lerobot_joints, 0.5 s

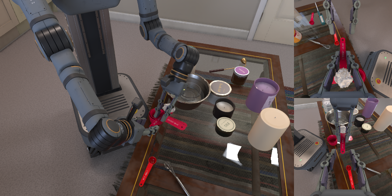R joints 55 -10 21 40 -96 67, 538 38 633, -37 67 -64, 87 49 1, 42. L joints 3 5 102 38 -84 -56, 497 108 611, 31 -54 -78, -87 -49 0, 18. Torso joints 501. Camera 964 -143 1249, -64 27 -72, 39 92 0
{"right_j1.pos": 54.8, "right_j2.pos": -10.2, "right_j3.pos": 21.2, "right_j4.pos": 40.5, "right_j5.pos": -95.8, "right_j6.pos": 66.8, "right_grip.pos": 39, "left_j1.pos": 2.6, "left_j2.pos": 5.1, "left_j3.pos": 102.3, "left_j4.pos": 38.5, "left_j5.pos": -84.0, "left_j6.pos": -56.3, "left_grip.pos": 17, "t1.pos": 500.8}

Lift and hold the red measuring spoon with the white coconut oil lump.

{"right_j1.pos": 54.6, "right_j2.pos": -10.2, "right_j3.pos": 21.5, "right_j4.pos": 40.4, "right_j5.pos": -95.9, "right_j6.pos": 67.0, "right_grip.pos": 39, "left_j1.pos": 2.6, "left_j2.pos": 5.1, "left_j3.pos": 102.1, "left_j4.pos": 38.5, "left_j5.pos": -83.8, "left_j6.pos": -56.4, "left_grip.pos": 9, "t1.pos": 500.8}
